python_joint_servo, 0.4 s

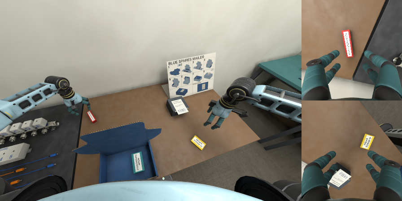R joints 107 80 -117 124 -94 79 73, 384 -317 994, 0 0 -100, -87 50 0, 73, tips 19 -44 131, 19 45 131, -19 44 131, -19 -44 131. L joints 66 67 -79 79 -97 77 136, 491 445 922, 0 0 -100, -56 83 0, 56, tips 19 36 131, 19 -36 131, -19 -37 131, -19 36 131. Torso joints 777. Base. Head 0 52. Camera 133 0 1470, 62 0 -79, 0 -100 0
right.servo_j([1.867, 1.403, -2.050, 2.169, -1.643, 1.385, 1.282])
right.gripper.move(0.073)
right.move_thumb(0.019, -0.044, 0.131)
right.move_index(0.019, 0.045, 0.131)
right.move_middle(-0.019, 0.044, 0.131)
right.move_ring(-0.019, -0.044, 0.131)
left.servo_j([1.148, 1.177, -1.380, 1.387, -1.693, 1.344, 2.372])
left.gripper.move(0.056)
left.move_thumb(0.019, 0.036, 0.131)
left.move_index(0.019, -0.036, 0.131)
left.move_middle(-0.019, -0.037, 0.131)
left.move_ring(-0.019, 0.036, 0.131)
torso.move(0.777)
base.move(0.000, 0.000, 0.000)
head.move(0.002, 0.902)

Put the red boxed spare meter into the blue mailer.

right.servo_j([1.866, 1.398, -2.051, 2.163, -1.641, 1.383, 1.280])
right.move_thumb(0.019, -0.045, 0.131)
right.move_ring(-0.019, -0.045, 0.131)
left.servo_j([1.148, 1.173, -1.380, 1.380, -1.693, 1.344, 2.370])
left.gripper.move(0.057)
left.move_index(0.019, -0.037, 0.131)
left.move_ring(-0.019, 0.037, 0.131)
base.move(0.006, 0.000, -0.006)
